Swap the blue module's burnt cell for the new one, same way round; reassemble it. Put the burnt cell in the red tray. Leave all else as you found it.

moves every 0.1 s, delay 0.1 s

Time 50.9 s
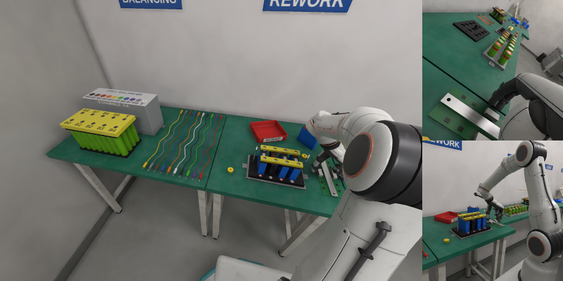C542 R631649366501600499597498477096t521508677i534624679m509625678r486556588l469556579e558539285

Rr500500503l501500502
Rl501500502
Rr500500501l500500502
Rl500500502
hold
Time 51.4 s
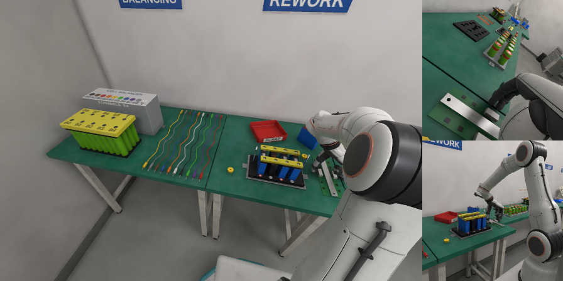C542 R631649366501600499597498477096t521508677i534625679m509625678r486557593l469556583e558539285

R500495499l501499502
R500488499
R500484499
R500484499
R500488499
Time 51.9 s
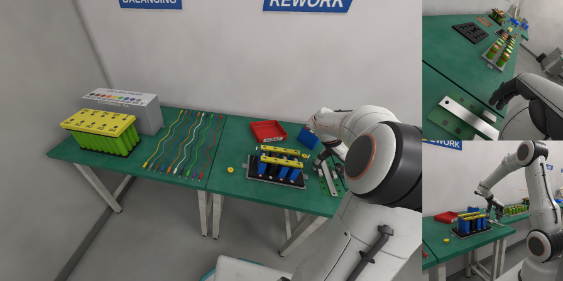C542 R631645366502600499597498477096t521508677i534625679m509625678r486557594l470555585e557538283

R500493500
hold
hold
hold
